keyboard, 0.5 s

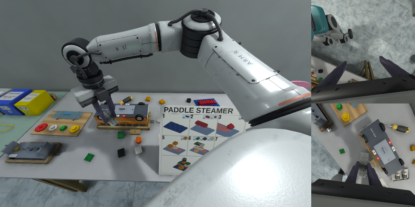R -198 352 292, -1 100 1, 68 1 73, 31. L -462 226 -165, 0 100 0, -84 0 -55, 128. Base. Head -33 43. Camera 531, 0 68 73, 100 0 0

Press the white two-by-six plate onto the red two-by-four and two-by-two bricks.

R> d104 r7 w51 q8 x10
